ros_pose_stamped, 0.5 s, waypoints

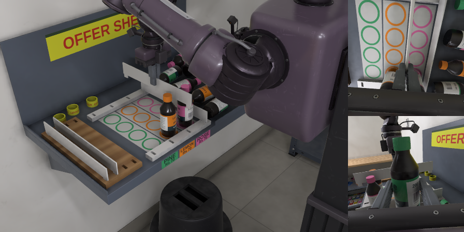R 502 -150 171, 26 97 -1, 97 -26 0, 48. L 514 46 139, -1 1 -100, 0 -100 -1, 3. Base. Camera -313 784 743, 59 -58 -56, -71 -70 -2
right_pose: {position: {x: 0.5021, y: -0.1502, z: 0.1705}, orientation: {x: -0.564, y: -0.431, z: -0.558, w: 0.430}}
right_gripper: {position: 0.0480}
left_pose: {position: {x: 0.5144, y: 0.0462, z: 0.1391}, orientation: {x: -1.000, y: 0.002, z: 0.003, w: 0.003}}
left_gripper: {position: 0.0031}
base: {forward: 0.0000, left: 0.0000, turn_left: 0.000}

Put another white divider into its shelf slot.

right_pose: {position: {x: 0.5017, y: -0.1508, z: 0.1711}, orientation: {x: -0.563, y: -0.430, z: -0.559, w: 0.431}}
right_gripper: {position: 0.0411}
left_pose: {position: {x: 0.5139, y: 0.0459, z: 0.0642}, orientation: {x: -1.000, y: 0.003, z: 0.002, w: 0.001}}
left_gripper: {position: 0.0001}
base: {forward: -0.0005, left: -0.0007, turn_left: -0.001}
